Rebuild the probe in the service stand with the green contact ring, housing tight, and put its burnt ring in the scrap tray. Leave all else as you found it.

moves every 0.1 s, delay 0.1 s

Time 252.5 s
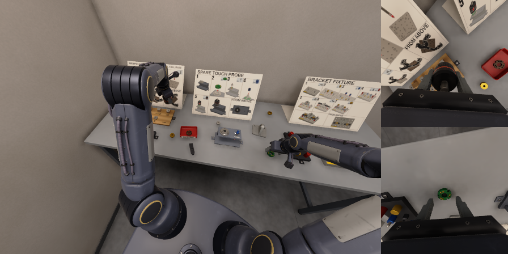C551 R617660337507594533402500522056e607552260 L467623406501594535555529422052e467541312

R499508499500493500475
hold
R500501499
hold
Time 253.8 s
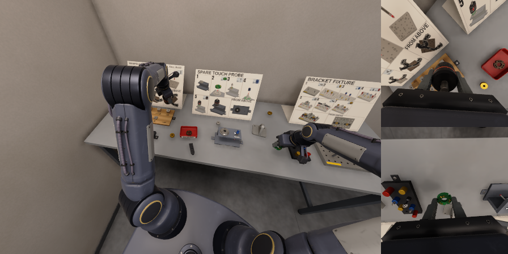C551 R616642337504594534401500511036e605547251 L467623406501594535555529422052e467541312

R476472509500504500500
R466483512500506500500
R459490515500507500500
R453496516500507500500
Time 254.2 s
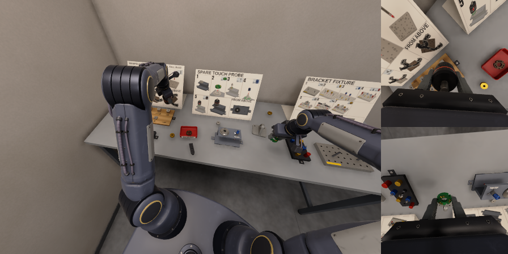C551 R605631341506594533402500517036e599543250 L467623406501593535555529422052e467541312

R451498518500507500500e488500522
R450499518501507500500e487502525
R451499517501507500500
R450500518500507500500
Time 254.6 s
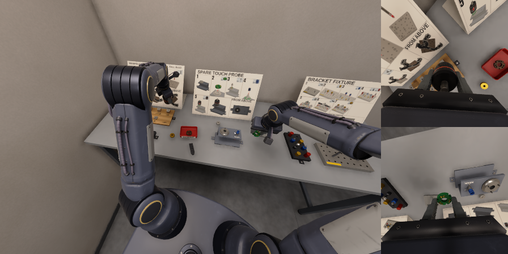C551 R584631349510594533404500528036e593542259 L467623406501593535555529422052e467541312

R450500518500508501500
R450499518501508501500
R453500516501507500500
R459506514500506500500
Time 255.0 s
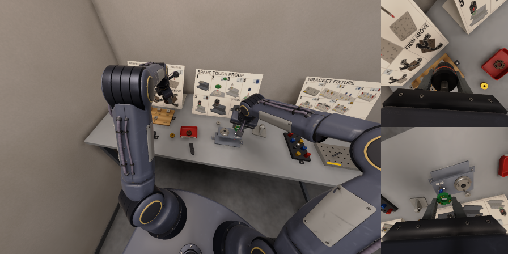C551 R563631357513594532408500539036e584543270 L467623406501593535555529422052e467541311

R469512511500505500500
R483514505
R492513501
R499508499
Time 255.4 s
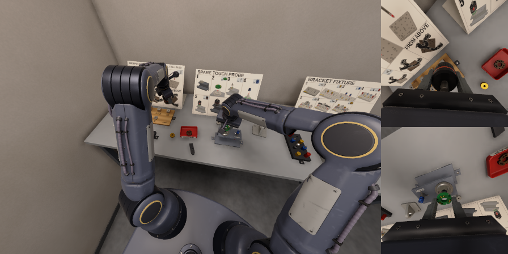C551 R552635361515594531410500544036e575546280 L467623406501594535555529422052e468541311

R500504499
R501502499
hold
hold
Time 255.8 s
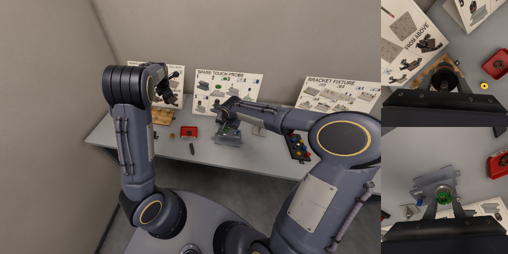C551 R551638361515594531410500544036e574547281 L467623406501594535555529422052e468541311

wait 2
R500500498
R501501498500501500500
R501502498
R500503499
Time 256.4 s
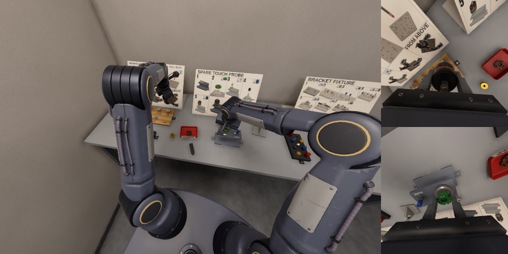C551 R551639361515594531410500545036e574547281 L467623406501594535555529422052e468541311

R500504499
R500504499
R500504499
R500503499
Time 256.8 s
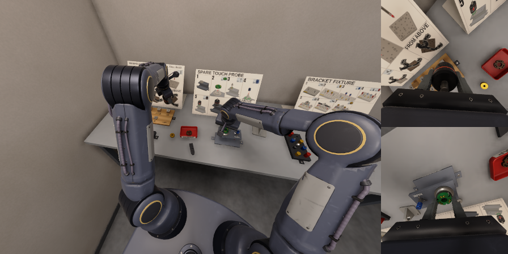C551 R551641361515594530410500545036e574548282 L467623406501594535555529422052e468541311

R500503499
hold
hold
R500499499
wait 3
R500499499500500500510
R500499499500500500509
hold
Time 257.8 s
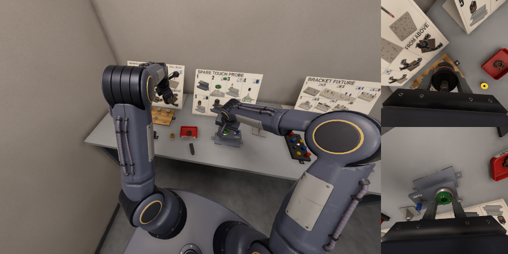C551 R551641361515594530410500545036e574548282 L467623406501594535555529422052e468541311

hold
hold
hold
R501496499
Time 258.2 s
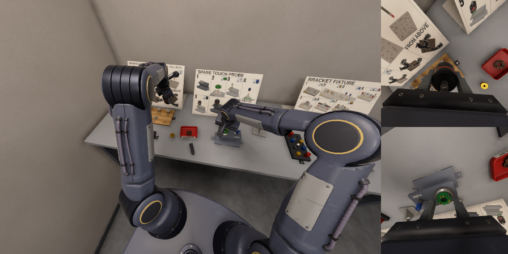C551 R551641361515594530410500545045e574548282 L467623406501594535555529422052e468541311

R501488499
R504481498500498500500
R512481495500494500497
R523485492500491500500
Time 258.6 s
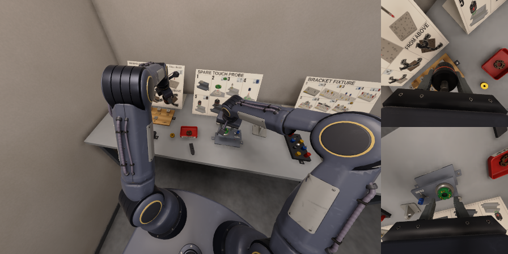C551 R553636361515594531409500542045e575547280 L467623406501594535555529422052e468541311

R531492490500488500500
R532499491500487500493
R526505492500489500500
R517510494500492500496
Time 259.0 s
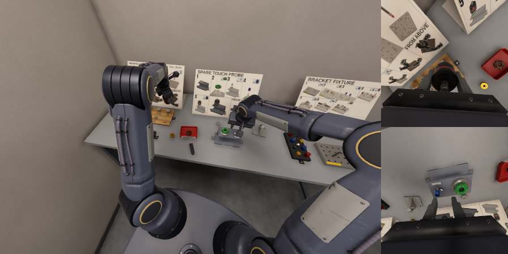C551 R565634358509594533403500526035e583545273 L467623406501594535555529422052e467541312

R508515497
R502519498
R500518499500500500500
R500514499500500500469
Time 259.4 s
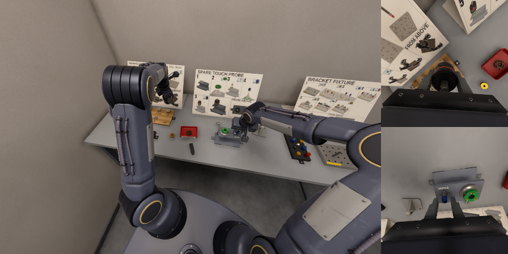C551 R568640357507594533402500521031e587546273 L467623406501594535555529422052e467541312

R500508499
hold
hold
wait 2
R500490498
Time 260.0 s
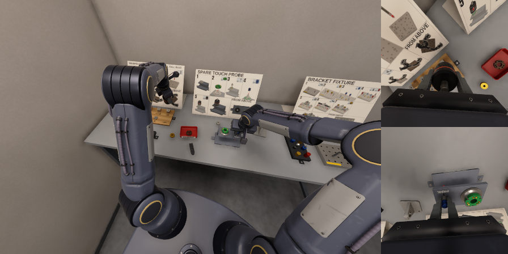C551 R568643357508594533402500521013e587547275 L467623406501594535555529422052e467541312

R500478498
R500464499
R498458499
R491460502
